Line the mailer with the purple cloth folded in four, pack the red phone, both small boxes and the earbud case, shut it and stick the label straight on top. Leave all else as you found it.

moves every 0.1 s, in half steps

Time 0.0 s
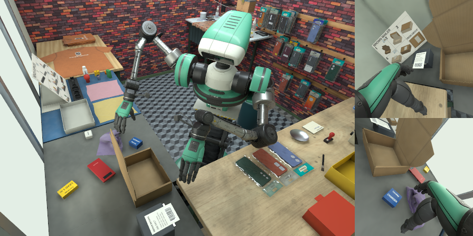C539 R435689463500600499460499408096t515488623i521606624m504606625r487607622l472604602e460592553 L512672379500600499540501591096t515512623i521394624m504394625r487393622l472396602e598662414

hold
R500494500e496502507 L502494501
R502482501e492506519 L502482501e494494510
R502466501e488502529 L502466501e487486518
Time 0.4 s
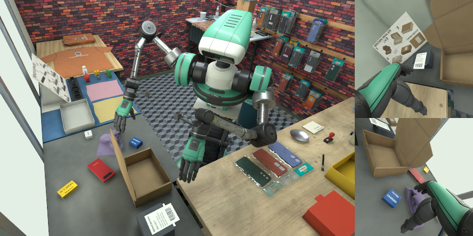C539 R435686462500600499460499408096t515488623i521606624m504606625r487607622l472604602e460593554 L513669379500600499540501591096t515512623i521394624m504394625r487393622l472396602e598661415

R500456503499500502500e487496531 L500454503e488474521
R500446503e490488528 L500446503497500500500e488462521
R499448502e489484522 L502450501e490460521
R500452500e489482517 L502454501500500500500e492460519
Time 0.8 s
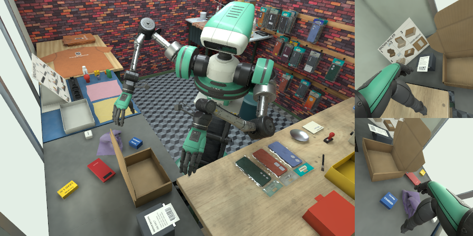C539 R435675463499600498460498408096t515488623i521606624m504606625r487607622l472604602e458590561 L513658380499600498540502591096t515512623i521394624m504394625r487393622l472396602e595654419

R501458498e488482514 L500458500e494458516
R501458498e490480512 L498460499e494460516
R500460500e491480511 L500460500e496460515
R499460502e492478509 L500462500e496460515
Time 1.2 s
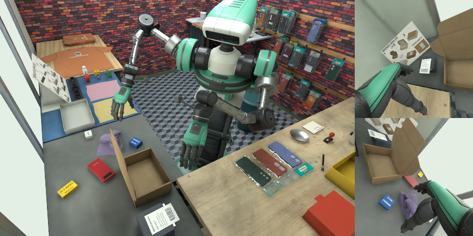C539 R435667463499600499460498408096t515488623i521606624m504606625r487607622l472604602e456586563 L513649379499600498540502591096t515512623i521394624m504394625r487393622l472396602e594645423

R500462500e492478509 L500462500e496462515
R500460500e494478508 L500460500e493462515
R500462500e494480508 L501464498e493464515
R500460500e494480508 L500464500e493464515
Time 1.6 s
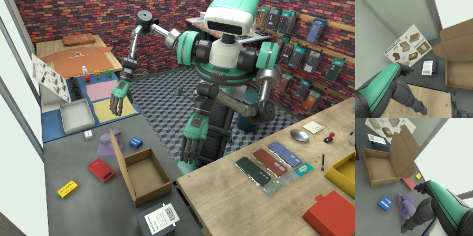C539 R435658463499600499460498408096t515488623i521606624m504606625r487607622l472604602e454582565 L512641379499600498540502591096t515512623i521394624m504394625r487393622l472396602e593637426

R500464500e492480506 L500466500501500498500e493464515
R500472500501500498500e490482502 L500474500e493468518
R500484500e492492501 L500486500e494484516
L500496500e494500510
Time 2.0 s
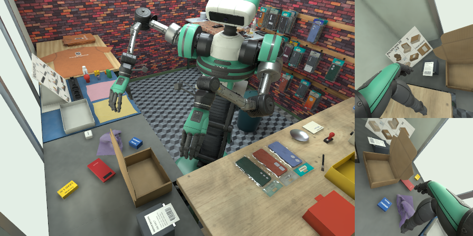C539 R435653463500600499460499408096t515488623i521606624m504606625r487607622l472604602e452578566 L512636379500600499540501591096t515512623i521394624m504394625r487393622l472396602e591630429

R501502498
hold
hold
hold
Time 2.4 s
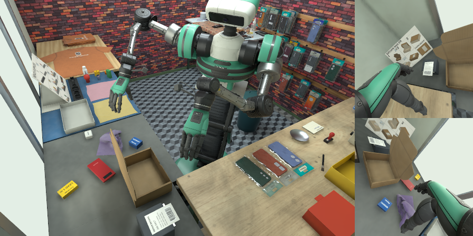C539 R435654462500600499460499408096t515488623i521606624m504606625r487607622l472604602e452579566 L512636379500600499540501592096t515512623i521394624m504394625r487393622l472396602e591631430

R513504488500488500500t500505501i500495501m500494500r500495500l500496502 L505510512506500515500t500495501i500505501m500506500r500506500l500504502e526518501
R526512472500478500500t500511501i500489501m500489500r500489500l500492504 L510522522510502529500t500489501i500511501m500511500r500511500l500508504e553538503
R532516462502474501500t500511501i500488501m500488500r500488500l500492504 L516530524513502534500t500489501i500512501m500512500r500512500l500508504e567546507
R533514457503474500500t500512500i500488500m500488500r500488500 L518530525513500534500t500488500i500512500m500512500r500512500e560550516
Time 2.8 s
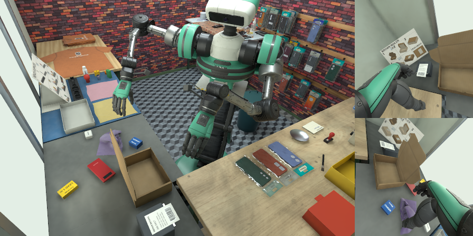C539 R440656456500600500474500403080t515499624i521594626m504595625r488595622l472597606e449586563 L514641384481598506541502591081t515501624i521406626m504405625r488405622l472403606e600638430

R531514453501474498500t500512500i500489500m500488500r500488500l501494503 L516530527513500534500t500488500i500511500m500512500r500512500l501506503
R533516452501472498500t500512500i500489500m500488500r500488500l501490503 L515532529513502534500t500488500i500511500m500512500r500512500l501509503
R534514453500472500500t500513500i500489500m500488500r500488500l500486502 L514534530513502534500t500497500i500501500m500504500r500506500l500509502
R536514454500474500500t500504500i500499500m500499500r500495500l500491501 L514536530511502533500t500490500i500504500m500502500r500505500l500509501
